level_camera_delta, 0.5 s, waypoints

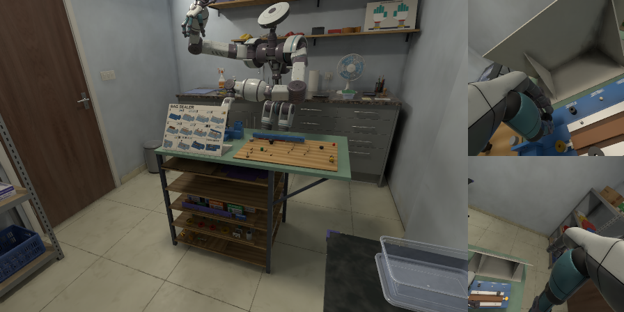R -244 -100 1715, 0 100 0, -63 0 -78, 119, tips 21 -14 152, 30 130 154, 6 130 155. L -72 456 1567, 1 100 0, 21 0 98, 15, tips 21 -39 153, 34 -73 154, 9 -76 155. Base. Camera 1395, -2 41 91, 100 4 0

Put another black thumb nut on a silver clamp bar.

R500500500500500500500t500500500 L448516545500500501485t501489497i499504499m500507497
